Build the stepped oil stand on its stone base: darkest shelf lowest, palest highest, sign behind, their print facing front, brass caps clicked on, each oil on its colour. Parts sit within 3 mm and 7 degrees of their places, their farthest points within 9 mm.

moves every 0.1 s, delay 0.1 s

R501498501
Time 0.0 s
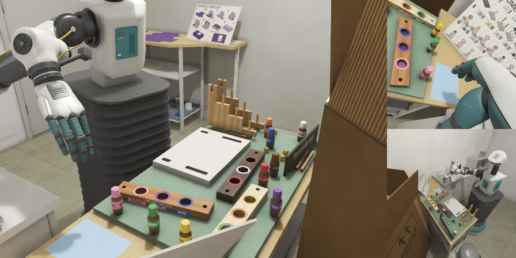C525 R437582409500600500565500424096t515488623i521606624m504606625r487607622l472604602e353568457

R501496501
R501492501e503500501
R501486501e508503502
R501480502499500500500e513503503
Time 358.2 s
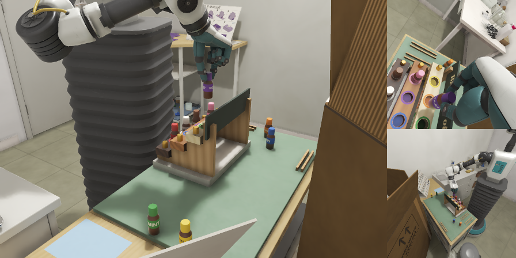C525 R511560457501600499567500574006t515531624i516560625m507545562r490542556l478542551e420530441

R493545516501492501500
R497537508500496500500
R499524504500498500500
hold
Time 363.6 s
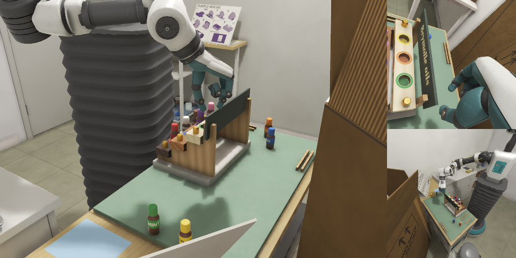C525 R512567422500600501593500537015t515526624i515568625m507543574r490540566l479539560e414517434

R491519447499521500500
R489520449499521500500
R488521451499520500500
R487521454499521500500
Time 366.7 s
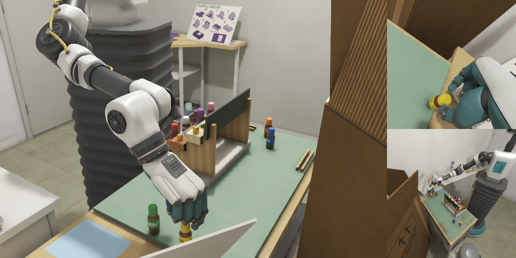C525 R497604371500600500582500443015t515526624i515568625m507543574r490540566l479539560e427536445

R500505502i500495500
Rt500503500i501495500
Rt500503500i501495500
R500498501i501495500
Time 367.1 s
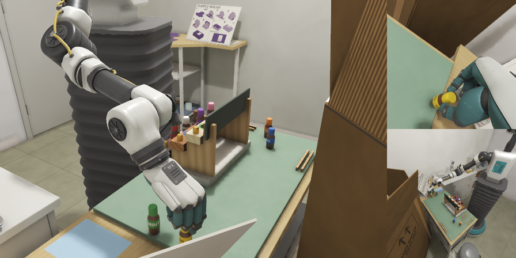C525 R497607371500600500582500443008t515530624i515563625m507543574r490540566l479539560e429537446

Rt500501500i500498499
Rt500505499i500494498m500500499r500500499l500500499
Rt501510497i501491497m500500497r500500497l500500497
Rt501511497i502490497l501500497
R500492502500498500500t501511497i502490497m500500497r500500497
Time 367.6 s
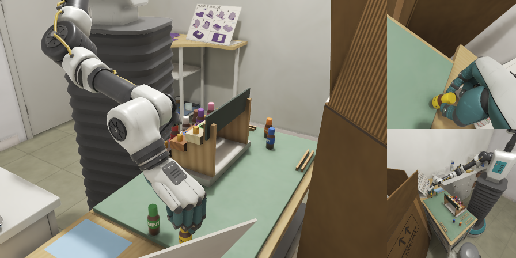C525 R497607371500600500582500443006t515531624i516560625m507543573r490540565l479539559e429537446

R500480503500496500500i502489497m500500497r500500497l501501497
R503467509500492500500m500500497
R508457519500487500500m500500497r500500497
R513453529500482500500t501511497m500500497r500500497l500500498
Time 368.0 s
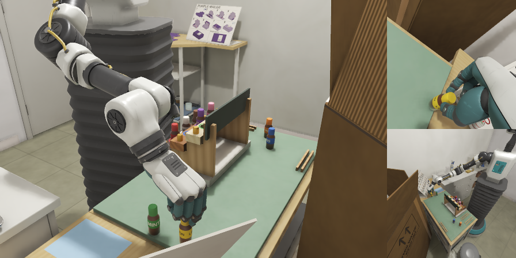C525 R498601372500600500585500447006t515531624i516560625m507543569r490540561l479540555e425535443

R516453536500480500500
R517456541500480500500m500500497r500501497l500500498
R518459544501480500500
R518461546501479500500
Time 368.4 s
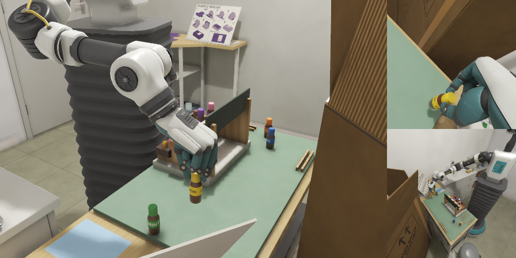C525 R504584384500600499595500470006t515531624i516560625m507543566r490540558l479540553e416525438

R518462547501479500500m500501498r500501499l500501499
R517463548500479500500
R517465549501480500500
R517466551501479500500m500501499r499501499l500501499
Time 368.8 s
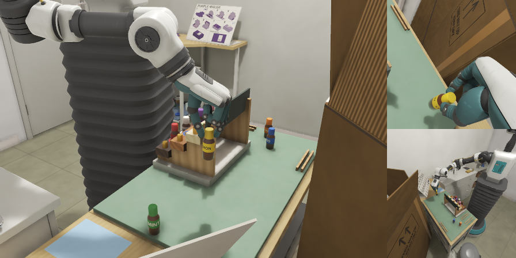C525 R510570402500600499600500497006t515531624i516560625m507544564r490541557l479541552e413516434

R517469551501479500500
R516471553500479500500
R515473554500480500500
R514476555501480500500
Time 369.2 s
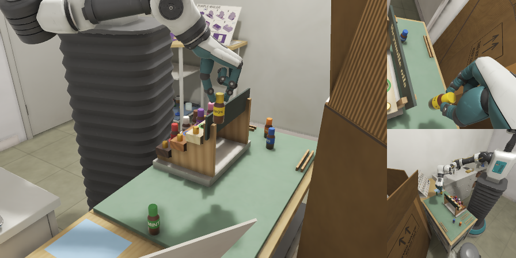C525 R517558421500600499597500525007t515531624i516560625m507545563r490542556l478542551e417518434

R513479557501479500500
R512485558501479500500
R511492559500479500500
R509503558500479500500
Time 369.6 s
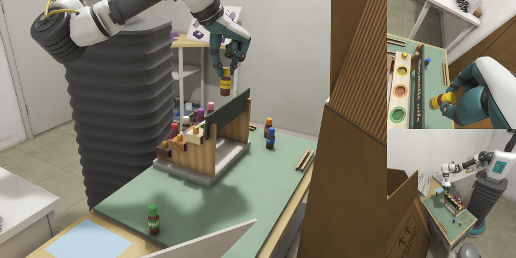C525 R522550443500600500586500551007t515531624i516560625m507545563r490542556l478542551e430531441

R507514555500480500500
R504528546500481501500
R502540535500483501500
R500543522500486500500
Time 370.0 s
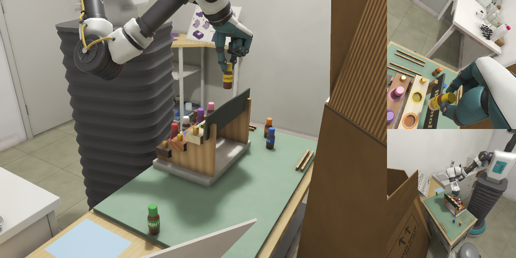C525 R525555464500600499569500572007t515531624i516560625m507545563r490542556l478542551e445548459

R500537511500490500500
R500524504500494500500
R500511502500497500500t502511497i501490497r500501500
hold
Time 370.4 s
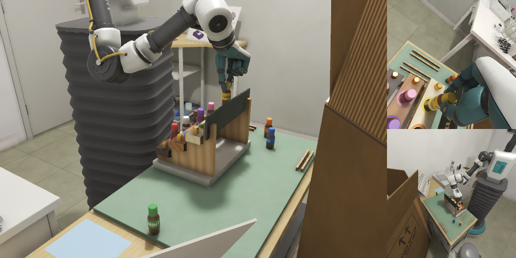C525 R526570469500600500557500582007t515531624i516560625m507545563r490542556l478542551e446554470

hold
R500502502
R501506502
R501508502
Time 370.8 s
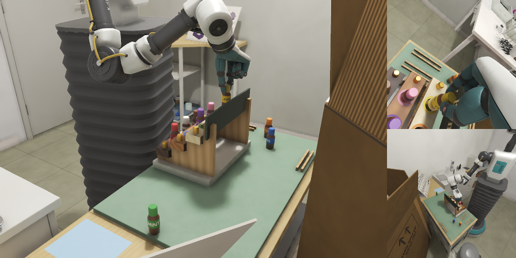C525 R526571469500600500557500582007t516531624i516560626m507545563r490543556l478542551e446555471

R500507501
R499507501
R499508501
R500508501
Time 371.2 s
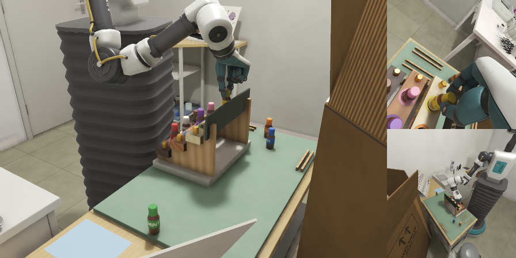C525 R526575469500600500557500582007t516531624i516560626m507545563r490543556l478542551e446556472

R500507501
hold
hold
hold
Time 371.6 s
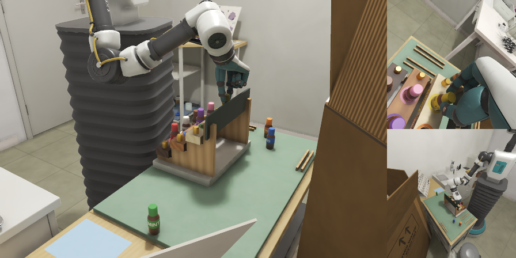C525 R526578469500600500557500582007t516531624i516560626m507545563r490543556l478542551e445556474

R500499501t501508498i501492498
Rt500503499i500497499
Rt500499500i500501500
Rt500497500i500503500
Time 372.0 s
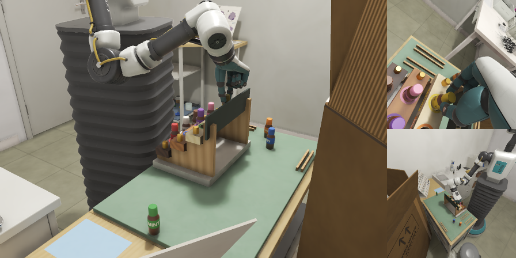C525 R526578469500600500557500582007t516531624i516561626m507545563r490543556l478542551e445556474

Rt500495500i500505500
Rt500494500i500508500m500498503r500500503l500499504
Rt499495500i499505500m500499503r500499504l500499503
Rt499499500m499499508r500498507l501498506
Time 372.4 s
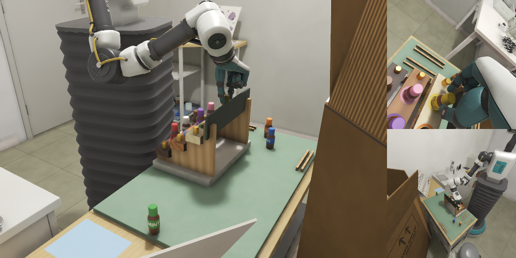C525 R526578469500600500557500582015t516525624i516567626m507544564r490542557l478541552e445556474

R500496501m499500508r500499504l500500503
R500488501m500498505r500501504l500500503
R504477501m500499503r500500502l500500502
R517471502m500500502r500500502
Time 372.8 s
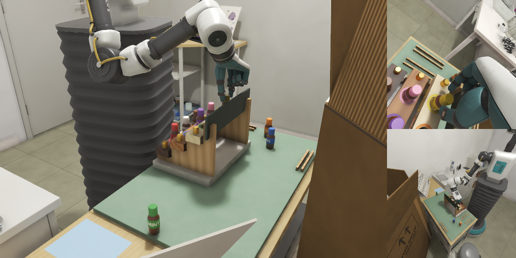C525 R526575469500600500557500582016t515525624i515569626m506543572r490542563l478540557e446556473

R533472503
R547483505r500499501l501500501
R553496506m500501501r500499501
R552513508
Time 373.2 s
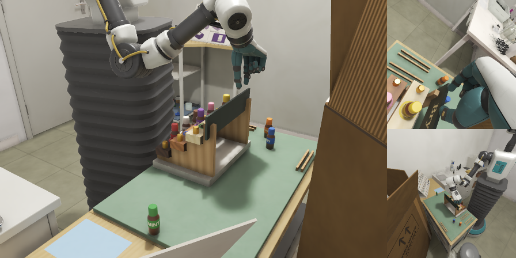C525 R539567470500600500557500582016t515525624i515569626m506543573r490541565l478540558e460553476

R547525508r500500501l500499501
R537537507
R529544506
R519549505
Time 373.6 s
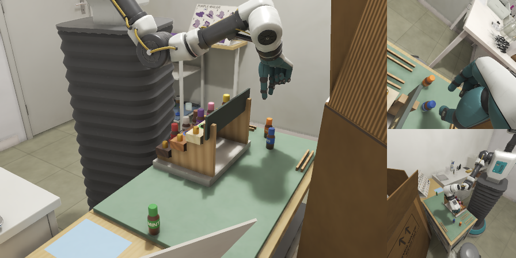C525 R557578472499600500556500583016t515525624i515569626m506543574r490540566l478539560e477547485

R512549504
R506542502
R502531501
R500516501
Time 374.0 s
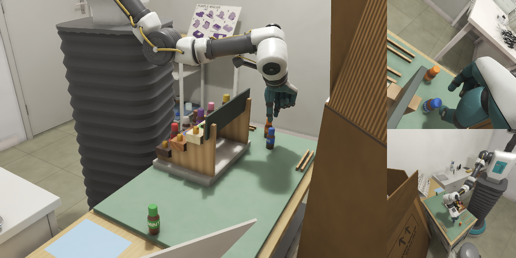C525 R562596473500600500556500583016t515525624i515569626m506544574r490540566l478539560e481545487

R499505501
hold
hold
hold
hold
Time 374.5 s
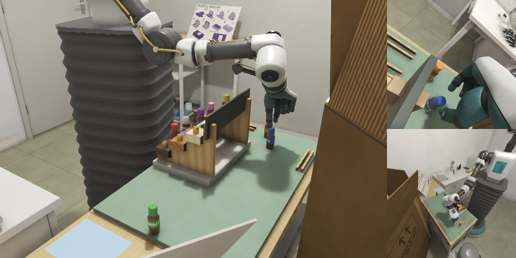C525 R562599473500600500557500582016t515525624i515569626m506544574r490540566l478539560e481545488

hold
R498499500
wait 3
R500504502
R500511502
